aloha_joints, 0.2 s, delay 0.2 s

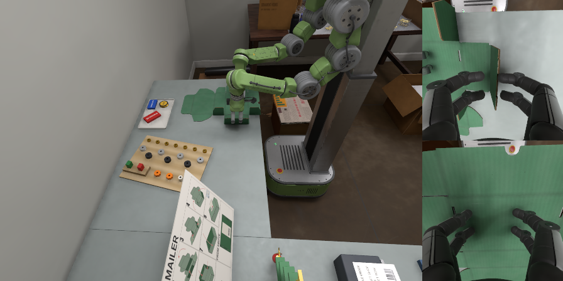R joints -26 -15 48 65 139 121 76, 424 -25 16, 1 1 -100, 1 100 1, 70, tips 18 -43 145, 18 43 145, -18 43 145, -18 -43 145. L joints 6 -16 44 80 135 139 33, 444 200 60, 0 -14 -99, 1 99 -14, 20, tips 18 15 126, 18 -21 131, -18 -21 131, -18 21 131. Torso joints 716. Base. Camera 450 1085 852, 11 -67 -73, -99 -7 -8
[0.100, -0.276, 0.768, 1.390, 2.359, 2.423, 0.582, 0.16, 0.018, 0.015, 0.126, 0.018, -0.021, 0.131, -0.018, -0.021, 0.131, -0.018, 0.021, 0.131, -0.461, -0.270, 0.844, 1.141, 2.421, 2.109, 1.319, 0.56, 0.018, -0.043, 0.145, 0.018, 0.043, 0.145, -0.018, 0.043, 0.145, -0.018, -0.043, 0.145, 0.716, 0.000, 0.000, 0.000]

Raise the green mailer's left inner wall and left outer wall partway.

[0.097, -0.271, 0.759, 1.389, 2.369, 2.416, 0.593, 0.20, 0.018, 0.020, 0.132, 0.018, -0.019, 0.131, -0.018, -0.019, 0.131, -0.018, 0.020, 0.131, -0.463, -0.258, 0.817, 1.127, 2.434, 2.079, 1.338, 0.58, 0.018, -0.043, 0.146, 0.018, 0.045, 0.147, -0.018, 0.043, 0.145, -0.018, -0.032, 0.145, 0.715, 0.000, 0.000, 0.000]
